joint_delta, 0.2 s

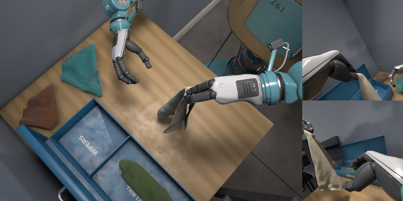R joints 22 32 -1 92 92 -63 6, 513 -211 1061, -4 88 -46, 97 14 17, 52, tips 15 13 124, 21 80 125, 4 80 125. L joints 79 29 -62 114 37 -55 62, 524 -34 1252, 35 -54 -77, -75 34 -57, 0, tips 14 -36 126, 18 -48 125, 4 -48 126. Torso joints 388. Base. Camera 716 22 1773, -21 -20 -96, -70 72 1

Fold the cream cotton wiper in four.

R500500500500500500500501t500500500i500500500m500500500 L500500500500500500500501t503477492i501513495m501505497 B500500500
